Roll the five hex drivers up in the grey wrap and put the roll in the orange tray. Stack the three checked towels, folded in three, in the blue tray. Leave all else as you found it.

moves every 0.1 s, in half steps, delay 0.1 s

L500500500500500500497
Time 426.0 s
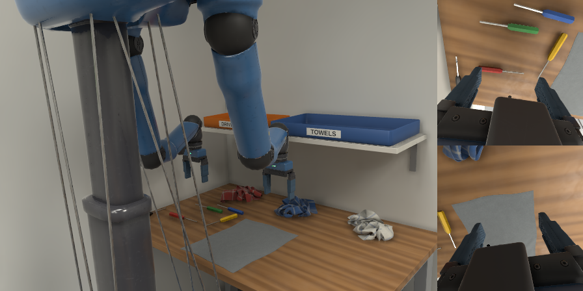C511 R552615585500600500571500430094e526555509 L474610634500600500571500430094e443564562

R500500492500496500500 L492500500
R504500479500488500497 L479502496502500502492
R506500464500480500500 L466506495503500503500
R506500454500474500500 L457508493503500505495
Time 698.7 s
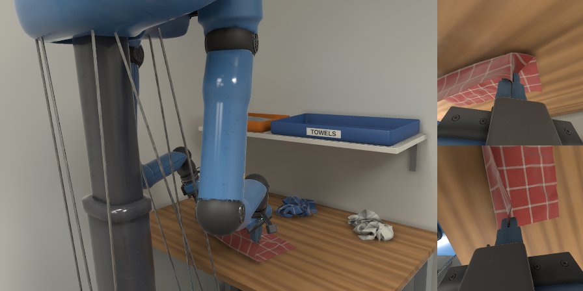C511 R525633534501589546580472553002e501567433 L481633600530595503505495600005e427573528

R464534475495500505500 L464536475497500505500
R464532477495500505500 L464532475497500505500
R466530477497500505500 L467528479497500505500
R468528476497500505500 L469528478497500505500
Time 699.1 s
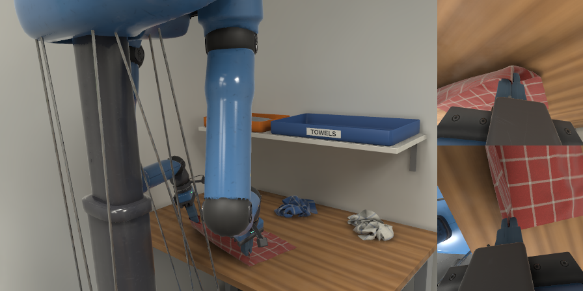C511 R517641529498590543581477553002e504565428 L473641594527596501506497600005e425571522

R471524480497500505500 L471524480497500505500
R476520485 L476518485
R483512489498500502500 L485512489498500502500
R490506494 L493506495
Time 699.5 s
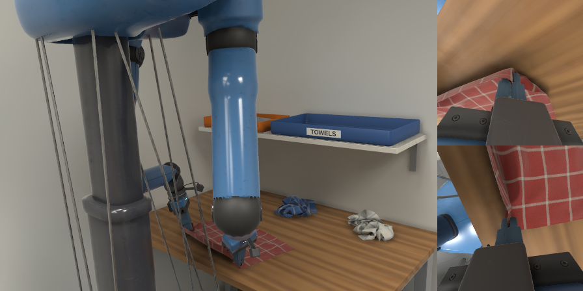C511 R511646525495591542582480554002e509564426 L468646590524597499506500600005e425570518

hold
hold
hold
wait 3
R500500498498500502500 L498500498498494502500
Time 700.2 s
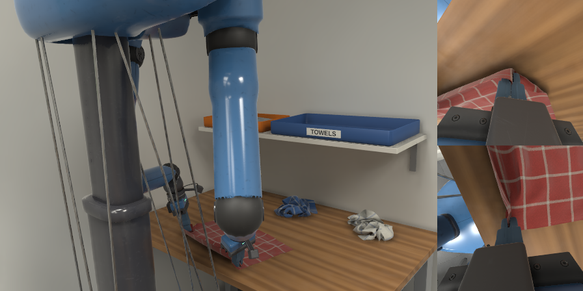C511 R510646524495591541582480554002e510564425 L467646590524597499506500600005e425570518

R497500497 L496500499495488507500
R493502495 L493500497494482510500
R492502493 L491500496492476512500
R492502493498500502500 L489500494490474512500
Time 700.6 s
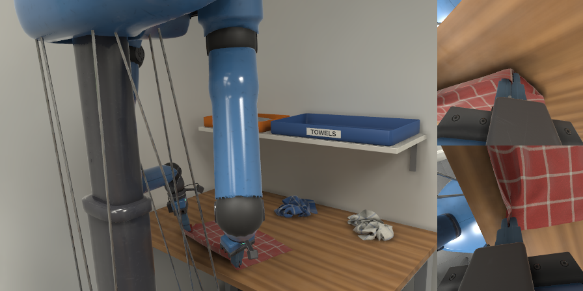C511 R509646524494591541582481554002e510564425 L466646589518598498494503600005e425571519

R490502494 L489502496490476512500
R490504494 L491502496492476512500
R493504495498500502500 L490500494493476514500
R492502493 L490500494491474514500
